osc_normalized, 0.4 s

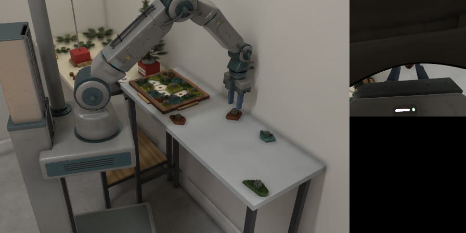R 594 96 838, 0 0 -100, 32 -95 0, 40. Camera 96 -1091 1621, 17 81 -55, 98 -21 -1

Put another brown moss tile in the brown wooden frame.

[0.014, 0.002, -0.120, 0.000, 0.000, 0.000, 0.27]
